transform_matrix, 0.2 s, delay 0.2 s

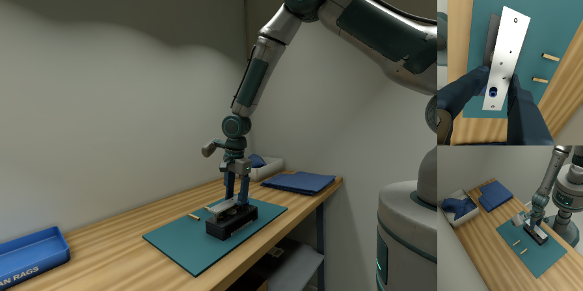R 577 9 101, 19 -2 -98, 97 -15 19, 39. Base. Camera 178 582 370, 60 -79 -13, -80 -59 -8
matrix: 0.155 0.969 0.192 0.577 0.988 -0.153 -0.024 0.009 0.006 0.193 -0.981 0.101; gripper: 0.039
base: 0.000 0.000 0.000

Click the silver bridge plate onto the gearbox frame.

matrix: 0.157 0.969 0.189 0.577 0.988 -0.156 -0.022 0.010 0.008 0.190 -0.982 0.091; gripper: 0.000
